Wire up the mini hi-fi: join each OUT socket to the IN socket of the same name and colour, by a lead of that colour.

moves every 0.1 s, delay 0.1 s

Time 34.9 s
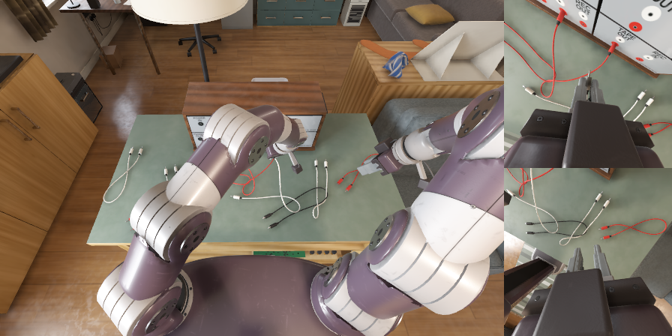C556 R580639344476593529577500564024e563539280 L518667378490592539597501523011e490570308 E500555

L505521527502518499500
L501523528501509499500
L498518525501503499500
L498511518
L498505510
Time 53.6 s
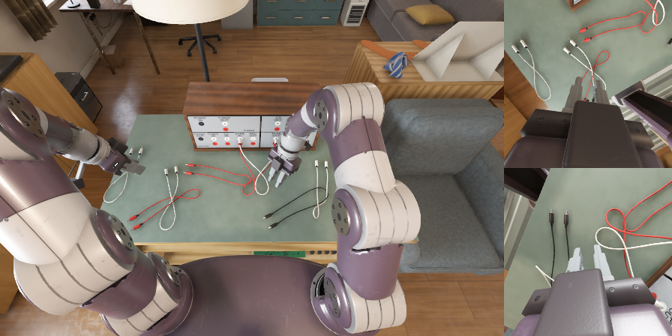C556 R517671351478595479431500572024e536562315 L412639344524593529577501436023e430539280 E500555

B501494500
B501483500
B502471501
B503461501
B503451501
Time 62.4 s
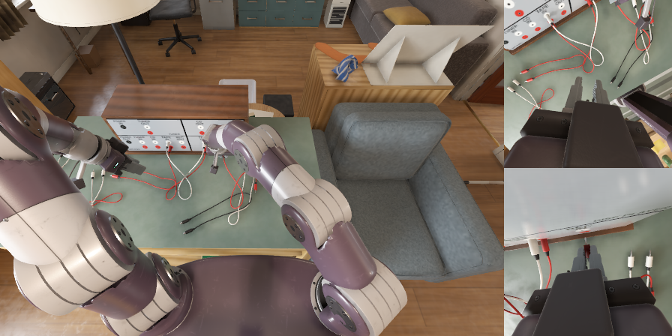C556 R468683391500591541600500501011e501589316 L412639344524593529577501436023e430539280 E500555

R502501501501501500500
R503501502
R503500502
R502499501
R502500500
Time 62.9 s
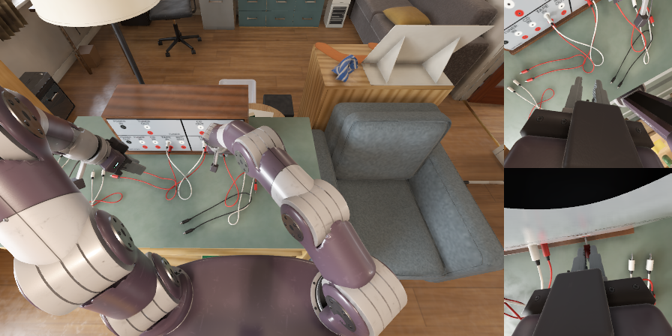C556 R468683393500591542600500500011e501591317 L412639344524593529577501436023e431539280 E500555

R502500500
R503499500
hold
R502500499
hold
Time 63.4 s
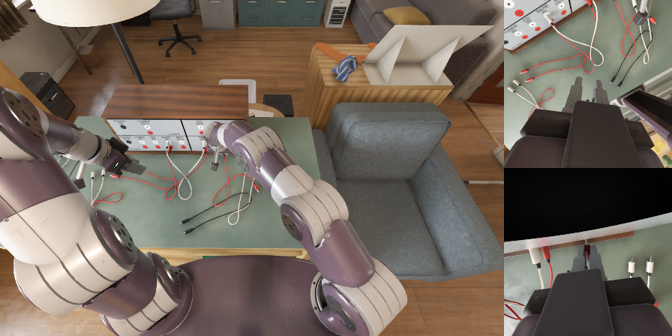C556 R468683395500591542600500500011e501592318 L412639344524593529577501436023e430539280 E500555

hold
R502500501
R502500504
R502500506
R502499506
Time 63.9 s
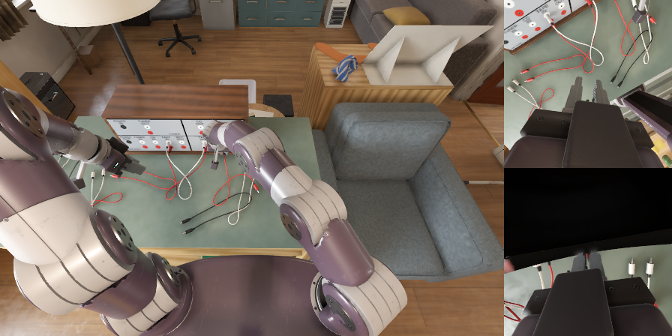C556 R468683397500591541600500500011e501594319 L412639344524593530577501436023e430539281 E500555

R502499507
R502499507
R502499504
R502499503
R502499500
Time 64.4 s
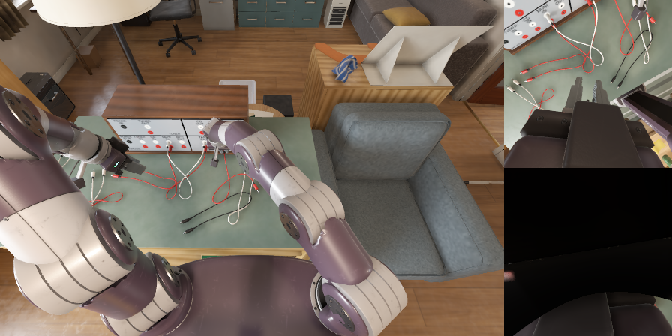C556 R468683398500592540600499500011e501596321 L412639345524593530577501436023e430539281 E500555

R502499497
R502499495
hold
R502499495
hold
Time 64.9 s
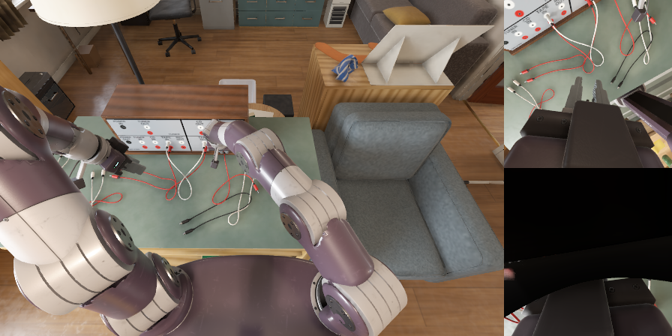C556 R468683397500591542600500500011e501594319 L412639344524593529577501436023e430539280 E500555

hold
R502499495500500500513 L501500497
R502498494 L502500497
R503493492 L506502498500503500500
R505487489 L511505500499507501500
R510480483498499500500 L519507502499511502500
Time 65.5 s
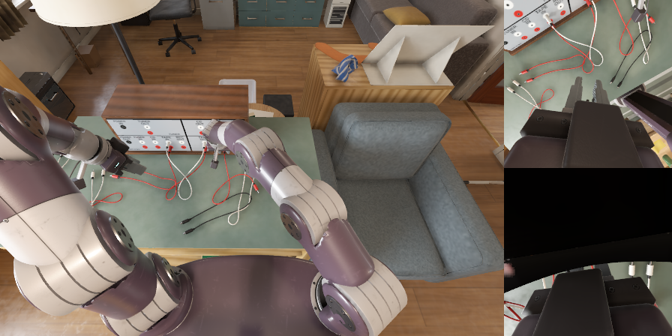C556 R468681396500591542600500500024e502590318 L414640344525593528575501434023e431539281 E500555

R518476476495498500500 L527510502499515502500
R530474473491496499500 L534512502498520502500
R540476472487493499500 L539514503498523502500
R546480474485492499500 L540514504499524502500
R549483475485492498500 L540515504499524503500
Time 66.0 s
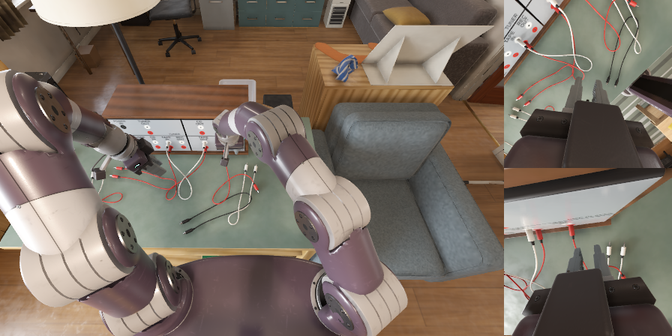C556 R482669384497596528600500509024e513570314 L430646347528595516548500412023e436541288 E500555

R551484476486491498500 L540515503499524503500
R552484476488491498500 L540515503500524503500
R554484476490491498500 L540515504501524503500
R555485476493491498500 L540515504500524503500
R555485477496491498500 L539515503500524502500
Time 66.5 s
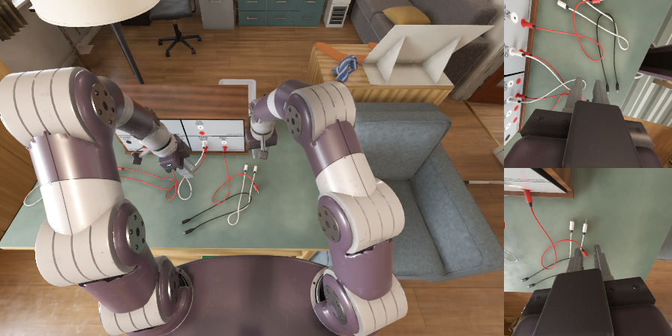C556 R506661373497600509597501524024e525560311 L449654349526596503509500400023e442545296 E500555

R555485477498490499500 L539516503501524502500
R555485477500490500500 L539517503502524502500
R556485477502490500500 L538517504502525502500
R555484478503491501500 L538518504501525502500
R554485478505491502500 L537518504501524502500
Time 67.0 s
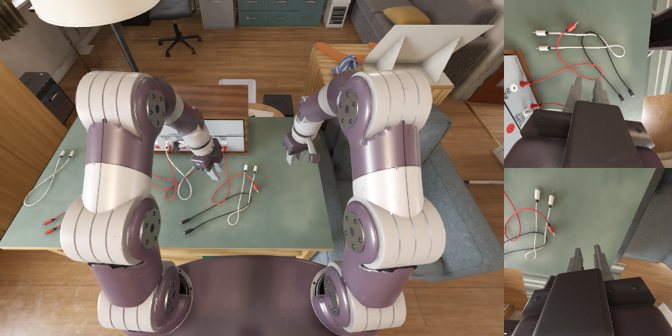C556 R538652361496600508591500543024e544546298 L472663353519598491459500409023e457554307 E500555

R553485478507491503500 L537519504502523502500
R552485478508491504500 L536520504502523501500
R552485478508491505500 L536522505502524500500
R550486480509491506500 L534523505501523499500
R542488483508492506500 L528523504500519499500
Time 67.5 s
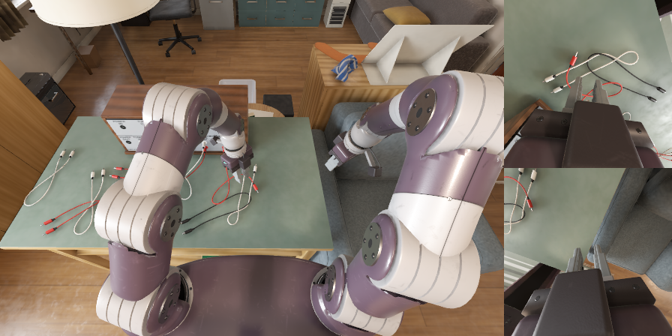C556 R566644350485597521582500557024e557540284 L492674356511598486423499436023e471566315 E500555

R533491485507494505500 L521522502500514499500
R523493489505496503500 L513518501500509498500
R515496492503498502500 L506513500499505498500
R508498495 L501508500
R504499496501499500500 L500505499500500499500
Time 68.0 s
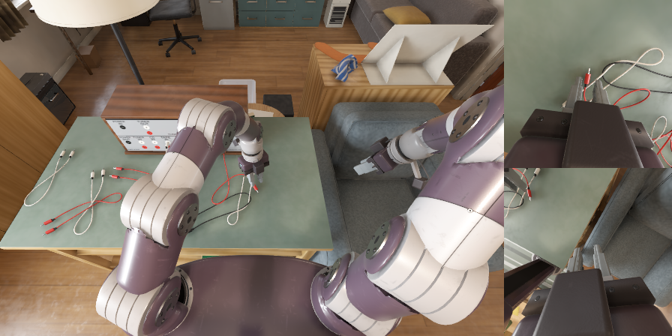C556 R579640345476593529577500564024e562541280 L500684357509598482412499453023e476575319 E500555

hold
hold
hold
hold
L501506491
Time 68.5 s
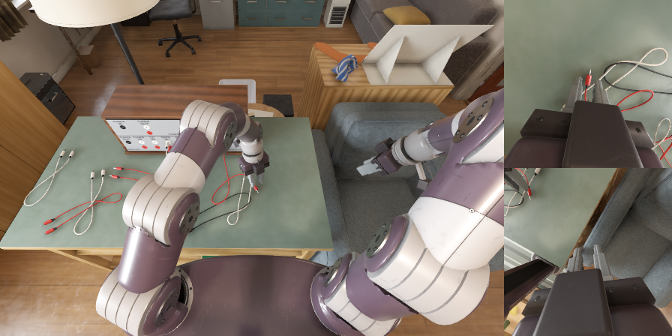C556 R580639345476593529577500564024e562541280 L500684357509598482412500452023e476575319 E500555

L504513484
L505518485500501499500
L503520489
L500517494
L499512497
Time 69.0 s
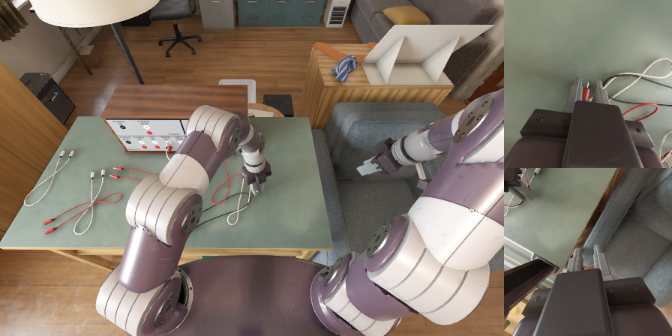C556 R580639345476593529577500564024e562541280 L502693352510598482412500453023e479580319 E500555

L499506498
L499503499
L496501503
L493500508
L492500511
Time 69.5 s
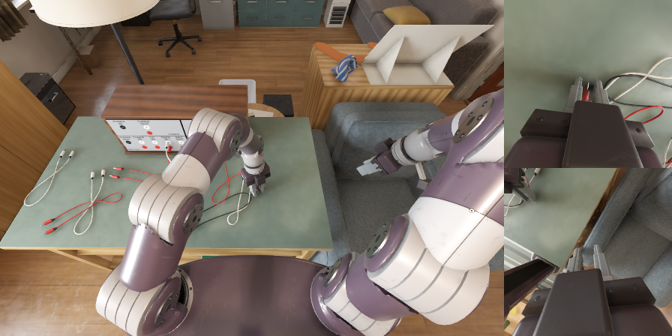C556 R580639345476593529577500564024e562541280 L501695354510598482412500453023e478582321 E500555

L492500511
L495502506
L498503500
L499503498
hold
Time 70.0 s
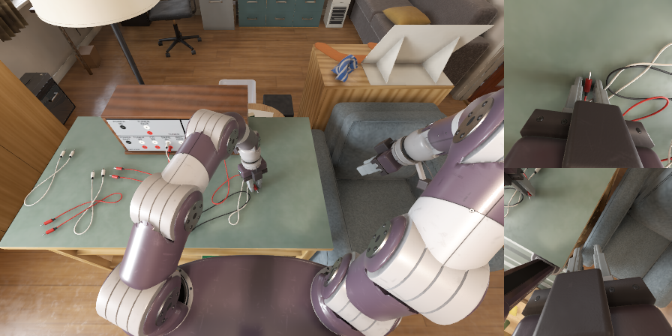C556 R580639345476593529577500564024e562541280 L499695358510598482412500453024e476583322 E500555

R499501499
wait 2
L499501498
L499500498500500500477
hold
L499499498
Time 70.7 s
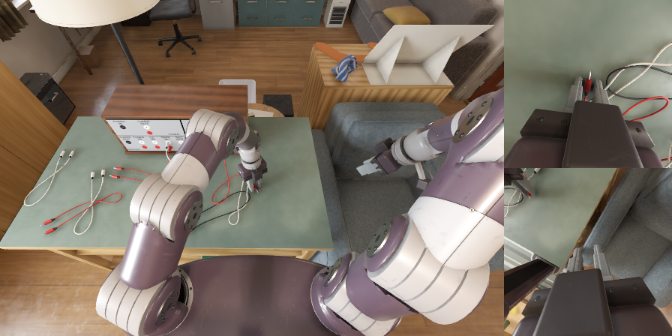C556 R580639345476593529577500564024e562541280 L499695357510598482412500453012e476583322 E500555

hold
L499499498
L499494497
L499486496500498500500
L502479493500494500500
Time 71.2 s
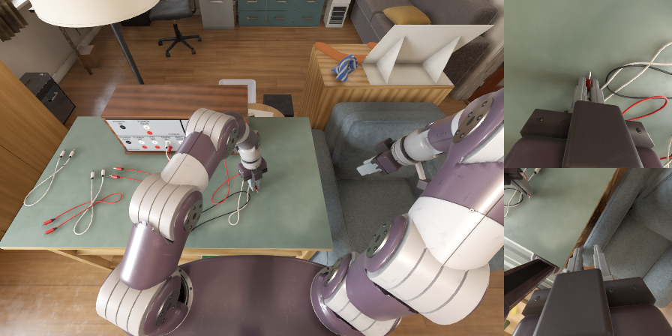C556 R580639344476593529577500564024e562541280 L499693357510598482412500453011e476580321 E500555

L504475488500490500500
L507481481500483500500
L510491477500477500500
L512500475499475500500
L511507477499476499500
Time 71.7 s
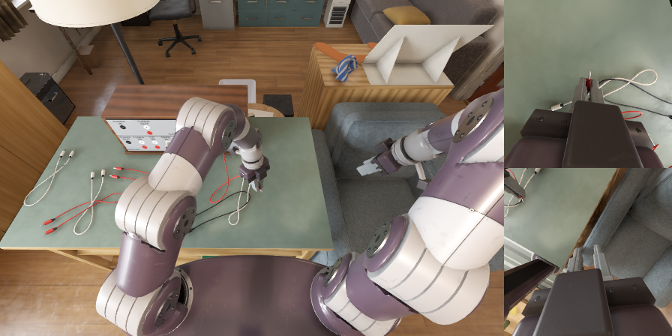C556 R580639345476593529577500564024e563541280 L503684350514598486430500429011e477570314 E500555

L508516482500482499500
L505522487500488499500
L502521492500494499500
L500516496500498500500
L500509498
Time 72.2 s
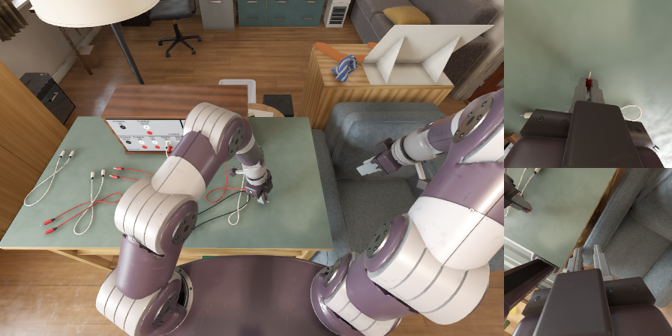C556 R580639345476593529577500564024e562541280 L506693343518598489450500413011e480575314 E500555

L500505498
hold
L499501498500500499510
L499500498
hold
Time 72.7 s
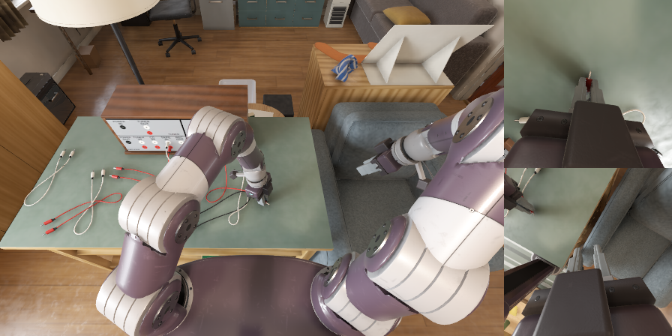C556 R580639345476593529577500564024e562541280 L506695343518598490450500413021e480576314 E500555

hold
hold
L499500498497500495500
L499499498494500489500
L499498498493500486500
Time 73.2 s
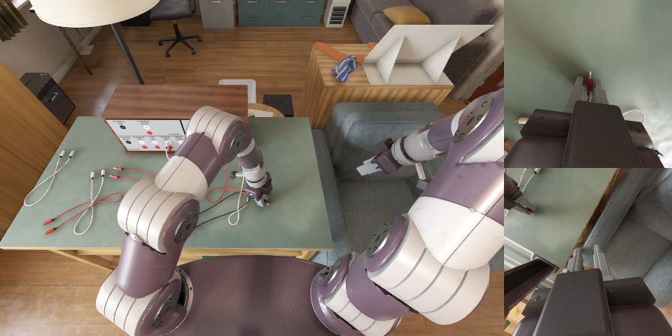C556 R580639345476593529577500564024e562541280 L506694343522597487450499413021e477577316 E500555

L499498499493500486500
L500501499496500491500
L500503498
L500504497
hold
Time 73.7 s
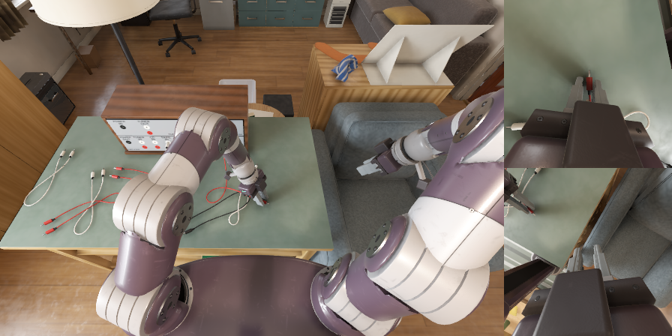C556 R580639345476593529577500564024e563541280 L507694343537591479450500413021e473579318 E500555

hold
hold
L501502497500493500500
L501500496500485500500
L502499495500482499500
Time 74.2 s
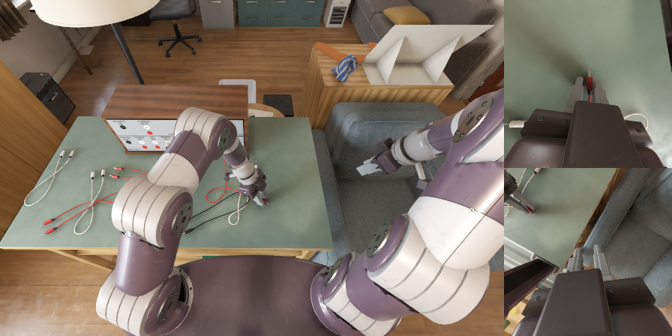C556 R580639345476593529577500564024e563541280 L506694343538591482456500410021e473579318 E500555

L502500495500482499500
L501502497500487500500
L500504498500494500479
L500504497500498499500
L500504497
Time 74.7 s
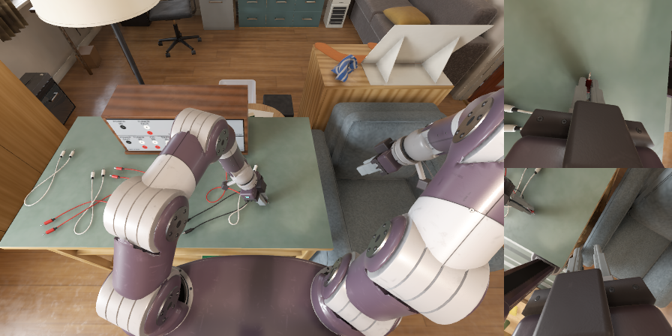C556 R580639345476593529577499564024e563541281 L507694342541591491478500402011e472577316 E500555

hold
L500502497500500500500
L498494497
L495484497501498500500
Re505507514 L488475495500493500500e491483502
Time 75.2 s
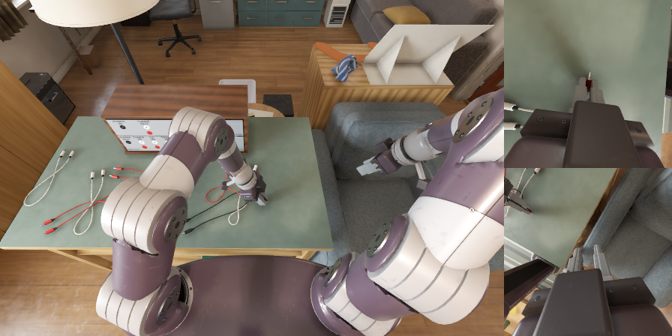C556 R580639345476593529577500564024e562541280 L506691342541591492480500402011e471574314 E500555

L480473492498488500500
L471476491497482500500
L464482491497477499500
L461488493497475499500
L459492495496474500500
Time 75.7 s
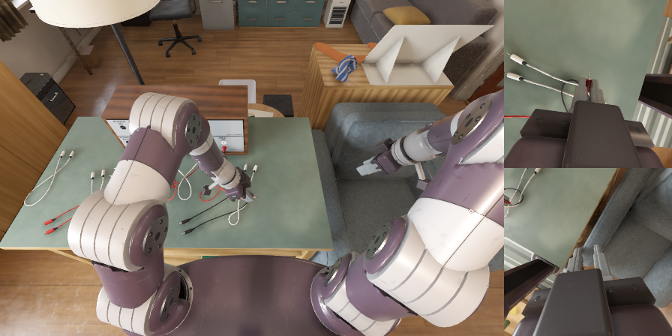C556 R580640345476593529577500564024e563541280 L490679339543590503515496401011e460561307 E500555

L458495497496474500500
L458498500497473499500
L458499503497473498500
L457499507497474498500
L457499512497474499500
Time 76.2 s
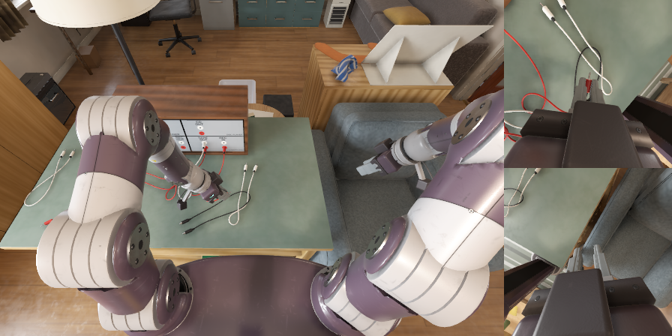C556 R580640345476593529577500564024e563541280 L468677341540590518560489420011e446559302 E500555

L457499517498474499500
L458500521498474498500
L458500525498475498500
L459501529499476498500
L460502532499476498500
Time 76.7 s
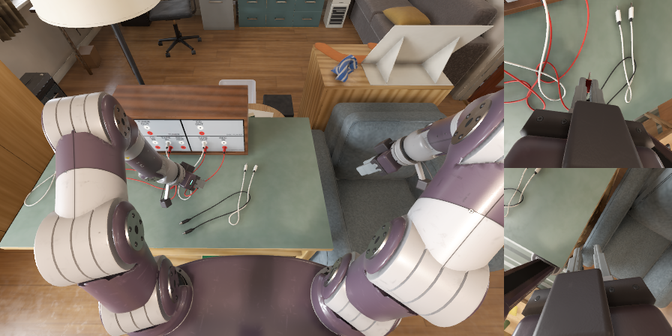C556 R580640345476593529577500564024e563541280 L446676354532590531588484456011e435560304 E500555

L462504536499477498500
L464506539499478498500
L467511543500479498500
L470516545500482499500
L479518540500488499500
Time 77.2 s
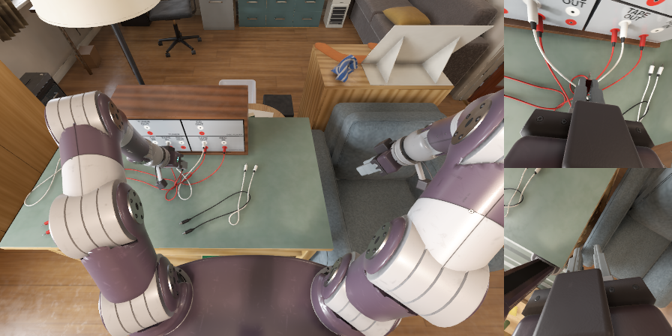C556 R580640345476593529577499564024e563541280 L427681377522589539598479493011e427568315 E500555

L489516532501493500500
L496512522
L499507514501498500500
L500504506501499500500
L501502501
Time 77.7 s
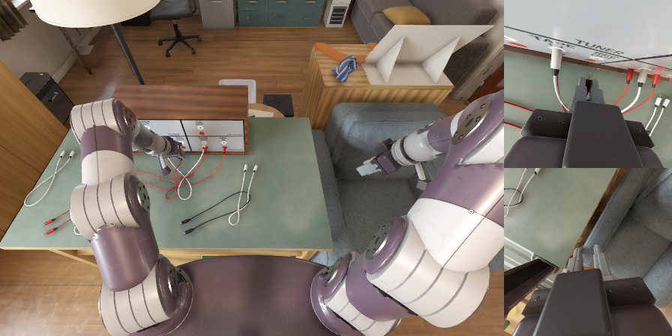C556 R580640344476593529577499564024e563541280 L424686390519589541598479500011e426576321 E500555

L502502498
hold
L501501496
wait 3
L502501496
hold
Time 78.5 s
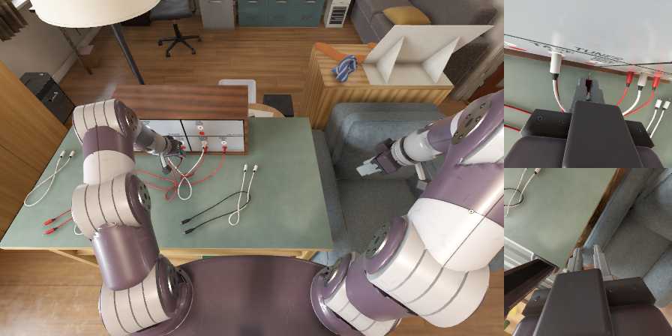C556 R580640345476593529577499564024e563541280 L424686390519589541598479500011e427577322 E500555

hold
hold
L500501501
L498501506501499500500
L498500505
L500500501
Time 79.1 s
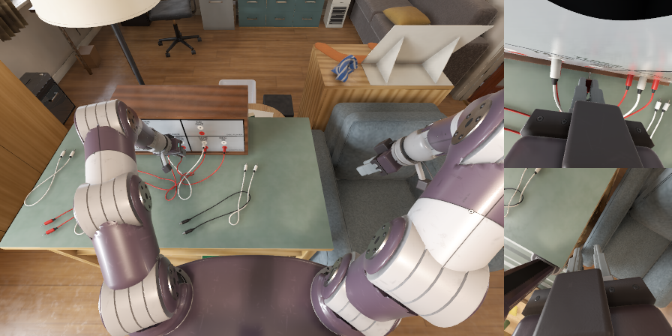C556 R580640345476593529577499564024e563541280 L424686393519589542598479501011e427578323 E500555

L501500500
L501501500
L501501500
L501500500
hold
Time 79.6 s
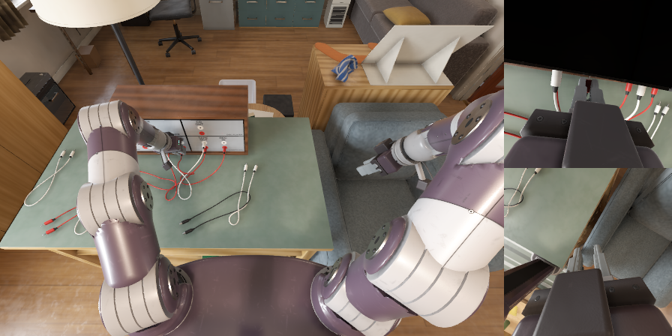C556 R580640345476593529577499564024e563541280 L424686395519589541598479501011e427579324 E500555

hold
L500500499
hold
L500500500
hold
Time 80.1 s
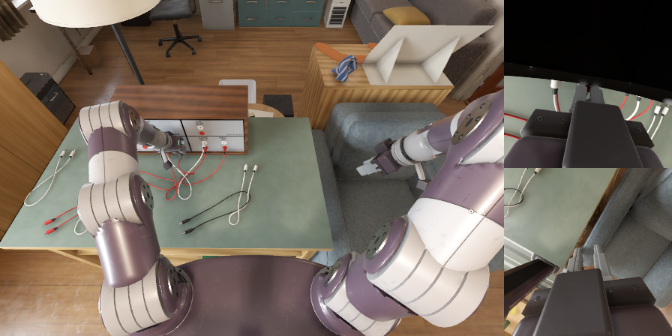C556 R580640345476593529577499564024e563541280 L424686396519589541598479501011e427580324 E500555

hold
hold
hold
L501500499
L501500500
hold
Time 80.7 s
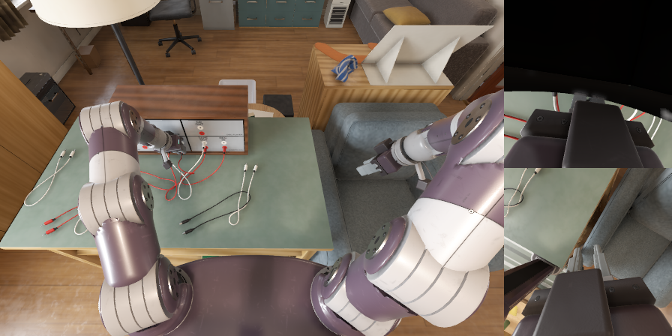C556 R580640345476593529577499564024e563541280 L424686396519589541598479501011e427580324 E500555

L500500500
hold
L500501500
hold
hold
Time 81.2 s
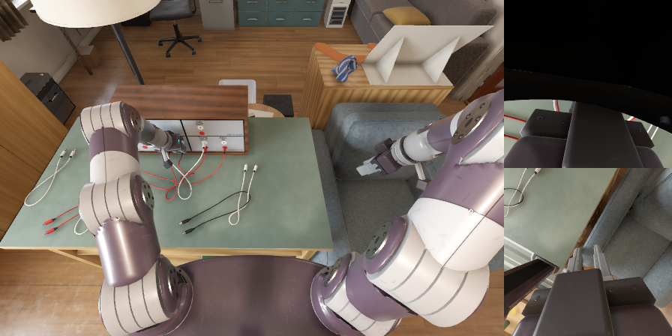C556 R580640345476593529577499564024e563541281 L424686397519589541598479501011e427580325 E500555

L500500501
L500500502
hold
L500500503
hold
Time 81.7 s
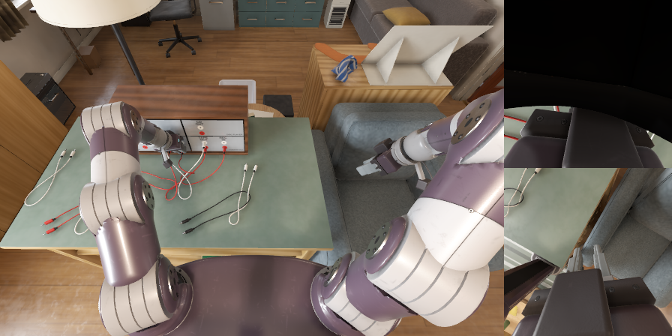C556 R580640345476593529577499564024e563541281 L424686397519589541598479501011e427581325 E500555

hold
hold
L500501503
L500501504
L500501505
L500501505
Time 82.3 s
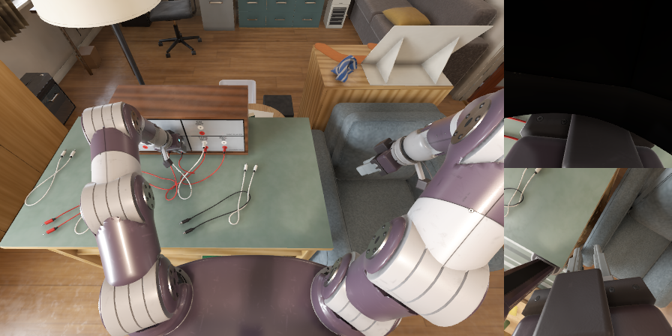C556 R580639345476593529577499564024e563541281 L424686398519589541598479501011e427581326 E500555

hold
hold
L501500500
L501500497502499500510
L501500496501499500508
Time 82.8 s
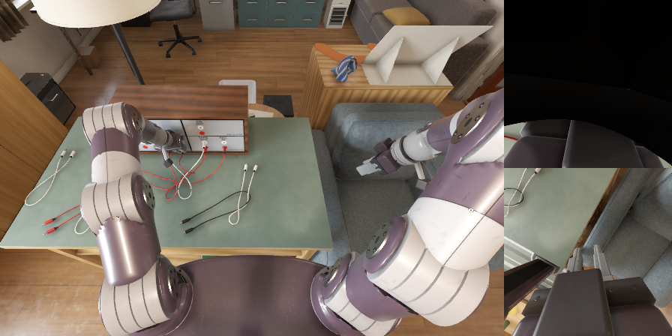C556 R580640345476593529577500564024e563541281 L424686398519589541598479501013e427581325 E500555

L501500496501500500500
hold
L500500496
L500500494
L501501492
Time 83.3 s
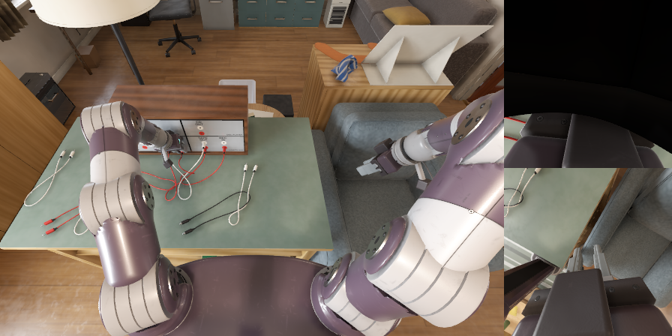C556 R580640345476593529577499564024e563541280 L424686397518589542598479501019e427580324 E500555

L501501492
L501501493
hold
hold
L501501496501500500481
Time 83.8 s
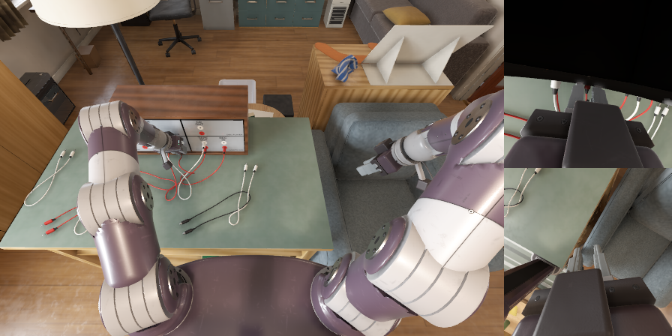C556 R580640345476593529577499564024e563541280 L424686395518589542598479501019e427579324 E500555

hold
hold
L501500496500500499500
hold
hold
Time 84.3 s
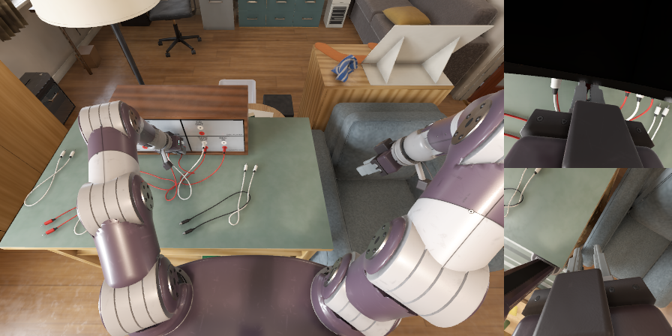C556 R580640344476593529577500564024e563541280 L424686395519589542598479501011e427579324 E500555

L501501498
L501501500
L501500502
L500500504
L500500505
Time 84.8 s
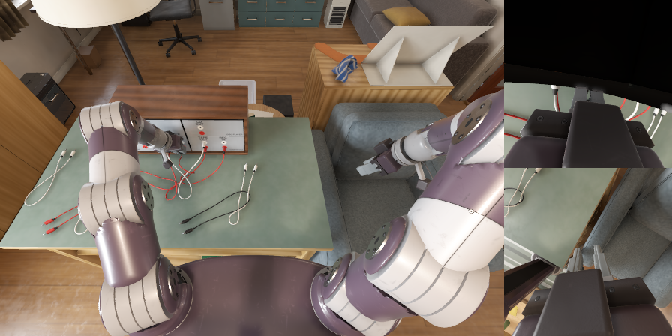C556 R580640345476593529577499564024e563541281 L424686397519589541598479501011e427580325 E500555

L500500504
hold
hold
L500500501
L500501498
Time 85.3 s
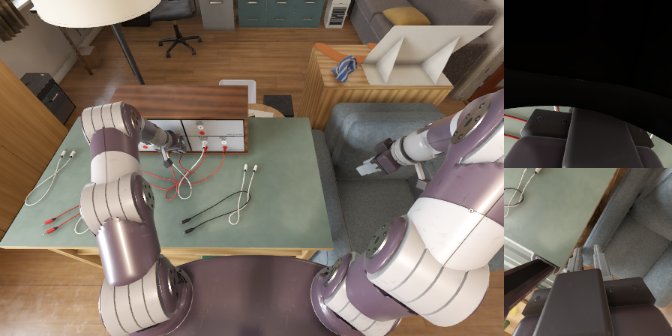C556 R580640345476593529577499564024e563541281 L424686397519590540598479501011e427581326 E500555

L500501496
hold
L501501496
hold
hold
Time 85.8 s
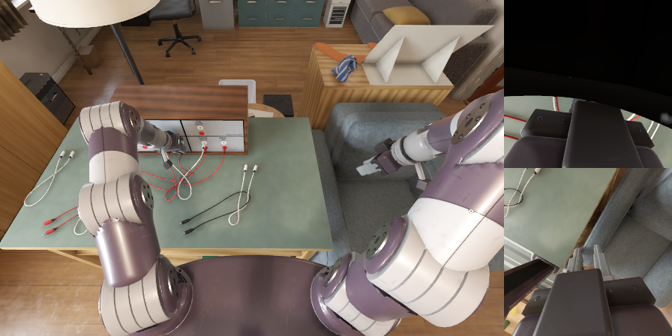C556 R580640345476593529577499564024e563541280 L424686396519589542598479501011e427580324 E500555

L501501496501500500513
L500499495
R495503496498502499500 L500494492500500500500
R487505494497503497500 L499487487
R477509493495505495500e491499516 L497477479499501499500e500504502
